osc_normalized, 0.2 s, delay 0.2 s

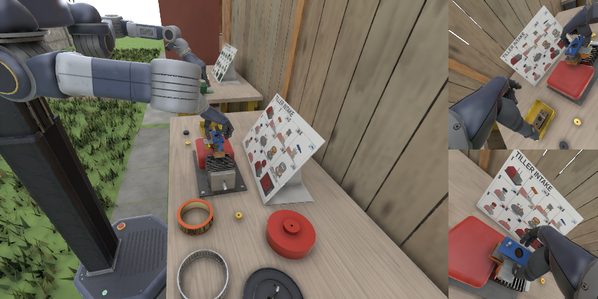R 502 3 197, 1 0 -100, 100 0 1, 54, tips 15 12 125, 24 81 125, 6 82 126, -10 40 66, -21 39 59. L 459 310 322, 0 0 -100, -91 41 0, 71, tips 15 12 123, 15 -105 124, 6 -43 75, -10 -40 66, -21 -40 59. Base. Camera 380 -688 606, 18 81 -56, 98 -20 1

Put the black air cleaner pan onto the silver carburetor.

[-0.002, -0.002, 0.129, 0.000, 0.000, 0.000, -0.14, 0.000, 0.000, 0.000, 0.000, 0.000, 0.000, 0.000, 0.000, 0.000, 0.000, 0.000, 0.000, 0.000, 0.000, 0.000, 0.000, 0.000, 0.000, 0.000, 0.000, 0.000, 0.00, 0.000, 0.000, 0.000, 0.000, 0.044, 0.002, 0.000, 0.000, 0.000, 0.000, 0.000, 0.000, 0.000, 0.000, 0.000, 0.000, 0.000, 0.000]
